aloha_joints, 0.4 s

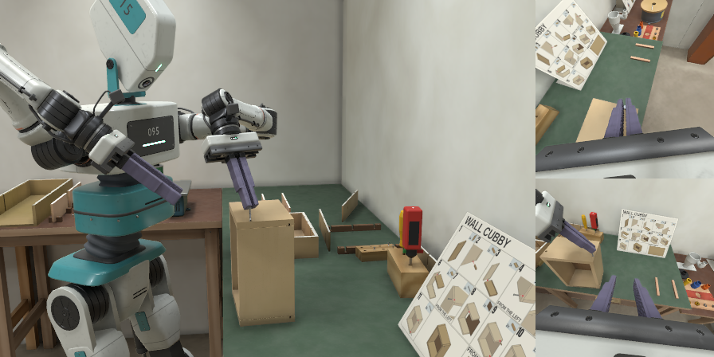R joints 15 147 -30 128 -161 -25 99, 434 -332 349, 67 38 -64, 50 -87 0, 40. L joints 93 3 -76 92 -115 83 53, 501 -138 292, 47 -33 -82, -58 -82 0, 6. Torso joints 387. Base. Camera 1018 -1173 577, -41 89 -20, 91 41 -2
[1.619, 0.052, -1.329, 1.612, -2.010, 1.445, 0.929, 0.05, 0.268, 2.562, -0.528, 2.236, -2.806, -0.439, 1.731, 0.31, 0.387, 0.000, 0.000, 0.000]

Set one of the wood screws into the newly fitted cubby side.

[1.613, 0.053, -1.335, 1.614, -2.014, 1.441, 0.931, 0.00, 0.267, 2.562, -0.528, 2.235, -2.806, -0.439, 1.731, 0.31, 0.387, 0.000, 0.000, 0.000]
